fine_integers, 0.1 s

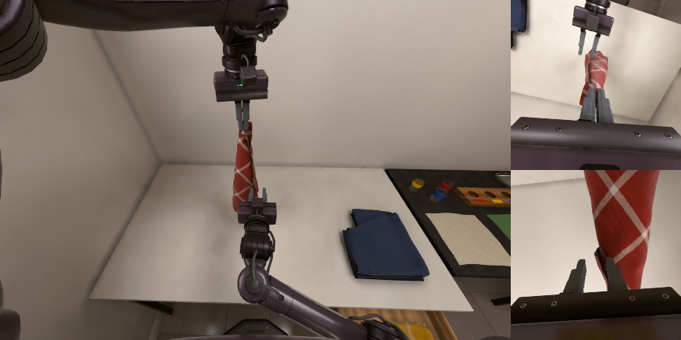R 516 -9 1146, 98 -4 -21, 4 100 0, 30. L 545 32 1392, 0 0 -100, -14 99 0, 2. Base. Head 0 46. Camera 136 0 1646, 70 0 -72, 0 -100 0
51627,-868,114619,298,17851,-299,3012,54492,3150,139176,2247,-31311,15,218,0,0,0,12,7987

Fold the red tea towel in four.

52463,-1179,114436,290,17855,-301,3012,54500,3126,139203,2261,-31315,-2,366,-18,-13,1,12,8005
